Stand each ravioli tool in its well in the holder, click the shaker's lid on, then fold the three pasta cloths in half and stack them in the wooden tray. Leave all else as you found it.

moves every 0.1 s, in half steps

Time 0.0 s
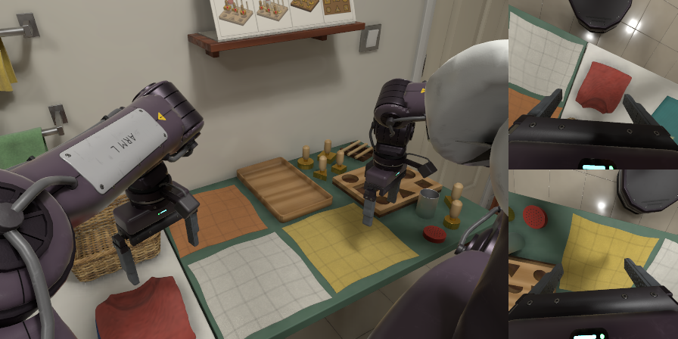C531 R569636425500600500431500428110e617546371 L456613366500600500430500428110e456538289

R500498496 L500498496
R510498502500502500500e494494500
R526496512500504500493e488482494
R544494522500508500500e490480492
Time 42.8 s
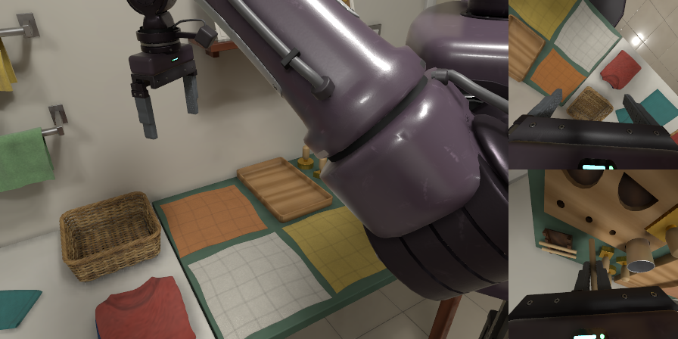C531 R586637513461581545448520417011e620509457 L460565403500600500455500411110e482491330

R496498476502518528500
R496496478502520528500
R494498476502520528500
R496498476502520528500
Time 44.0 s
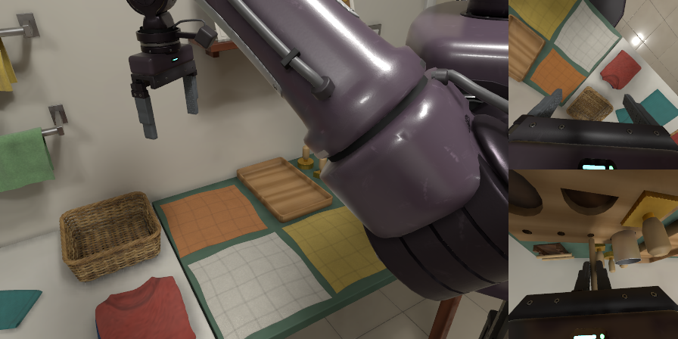C531 R585641506448564557426501432011e622522461 L460565403500600500455500411110e482491330

R504504494
R506504494
R504504496
R502504498
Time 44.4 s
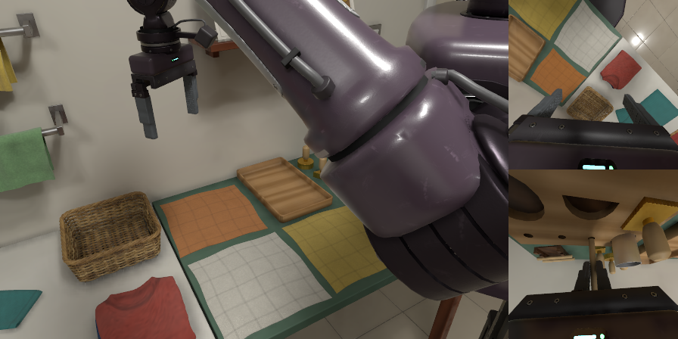C531 R586643505448564557426500432011e622523462 L460565403500600500455500411110e482491330

R500504498
R500504498
R500506496
R500506496
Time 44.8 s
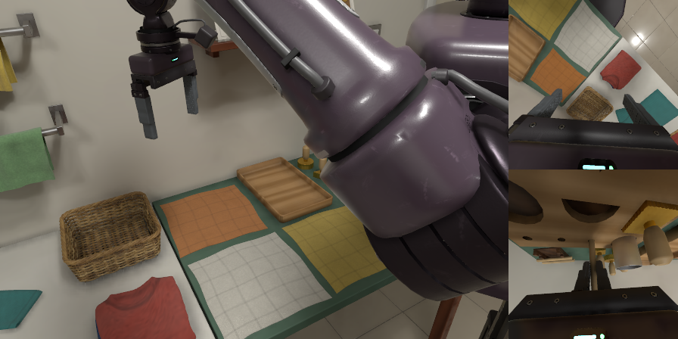C531 R585644505448564557426500432011e622525462 L460565403500600500455500411110e482491330

R502504498
R502504498
R502504496
R500504496
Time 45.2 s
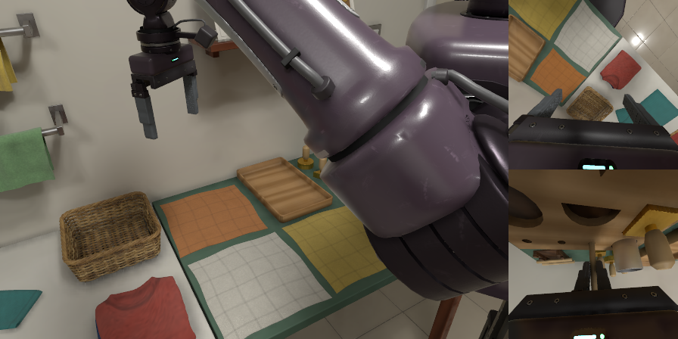C531 R585645505448564557426501432011e621526463 L460565403500600500455500411110e482491330

R500506498
R502506498
R502504498
R500504498
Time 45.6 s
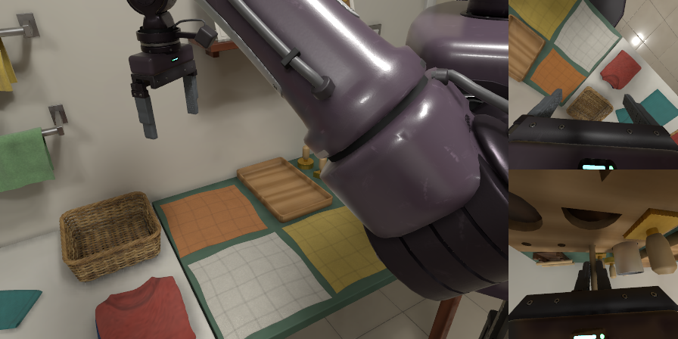C531 R585647505448564557426500432011e621528463 L460565403500600500455500411110e482491330

R500506496
R500498498
hold
hold
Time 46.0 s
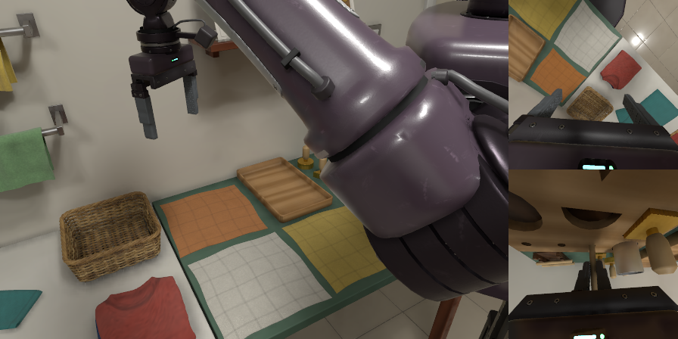C531 R585647505448564557426500432011e621527463 L460565403500600500455500411110e482491330

hold
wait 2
R500498496500500500522
hold
hold
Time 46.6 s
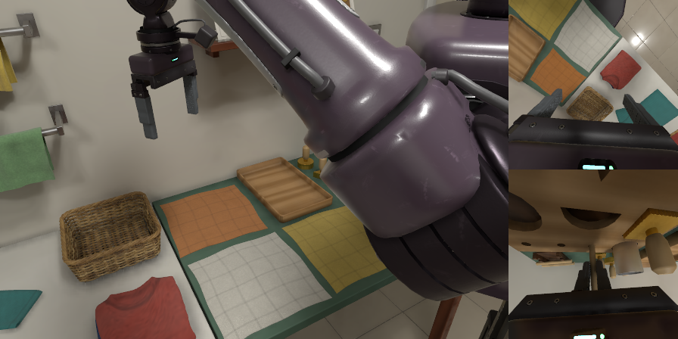C531 R585647505449564557426501432011e621527463 L460565403500600500455500411110e482491330

hold
hold
R502498498
hold
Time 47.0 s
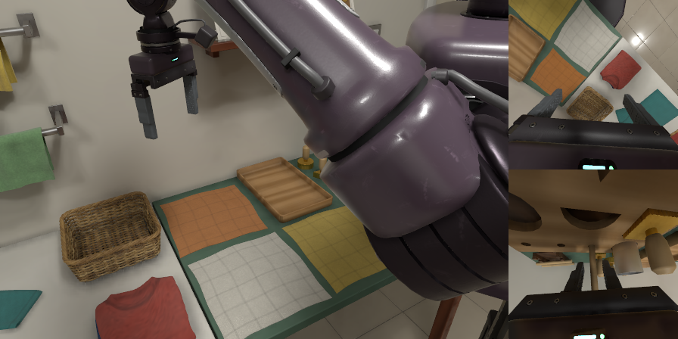C531 R585647505448564557426501432033e621527463 L460565403500600500455500411110e482491330

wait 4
R500498498
hold
hold
R510486488
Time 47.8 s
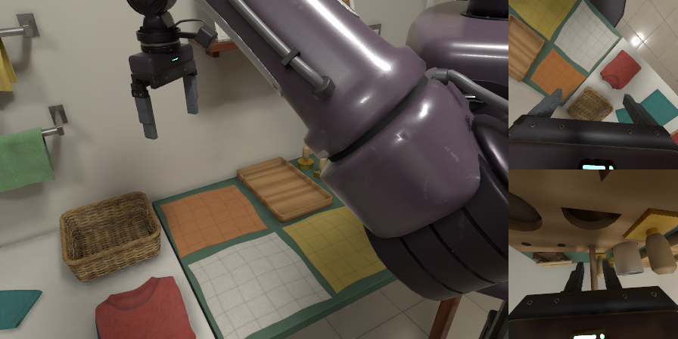C531 R585647505448564557426501432033e621527463 L460565403500600500455500411110e482491330

R522474478500498498500
R538464478500494492500
R548464486500490486497
R552476506500486480500
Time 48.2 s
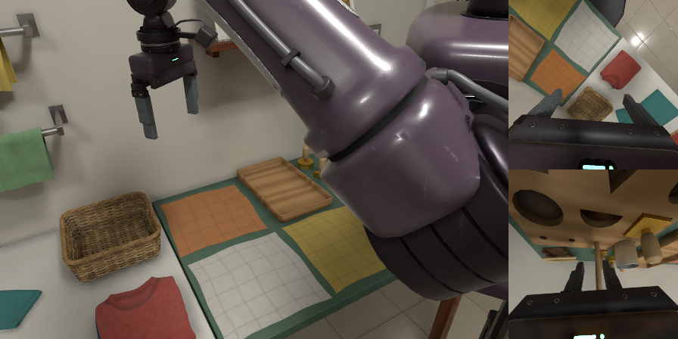C531 R593640502450568555429505429033e622519460 L460565403500600500455500411110e482491330

R550490526498482474500
R548494536498480470500
R546496538498480470500
R536498536498478472500
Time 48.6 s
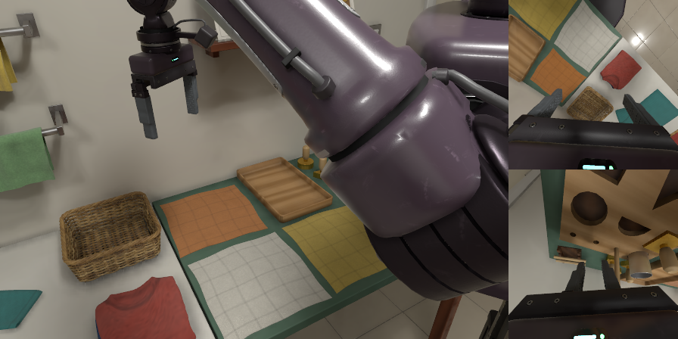C531 R603639509458578547443518420030e621513459 L460565403500600500455500411110e482491330

R524498536498478470497
R508498536498480470500
R496500538498480470500
R494502540500480470500
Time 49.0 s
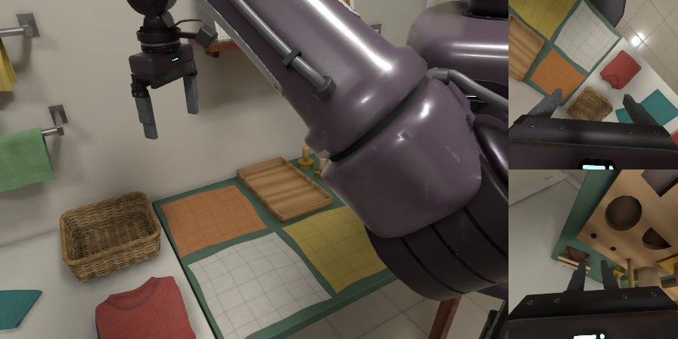C531 R606639518470587540462527411027e618510460 L460565403500600500455500411110e482491330

R494502540500480470500
R492502540498480470500
R494500540498480472497
R494500540498480472500
